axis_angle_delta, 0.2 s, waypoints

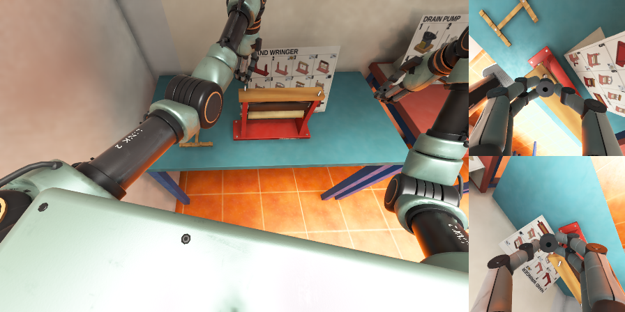R 629 -360 340, 50 3 -87, -83 30 -47, 19, tips 0 -18 145, 12 20 146, -12 18 146. L 668 73 299, 0 0 -100, 90 -45 0, 20, tips 0 19 145, 12 -19 145, -12 -18 146. Base. Camera 120 11 692, 48 9 -87, 19 -98 0

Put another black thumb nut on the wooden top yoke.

right position: 3.5 3.6 -2.1; rotation: 0.56 0.82 -0.13 7.9; gripper: 0.5; thumb: 0.0 1.7 -0.7; index: 0.0 -1.6 -0.6; middle: 0.0 -1.5 -0.6
left position: 0.0 0.0 0.0; rotation: -0.07 1.00 0.01 0.6; gripper: 0.5; thumb: 0.0 -1.8 -0.8; index: 0.0 1.6 -0.7; middle: 0.0 1.3 -0.4
base: 0.0 0.0 0.0
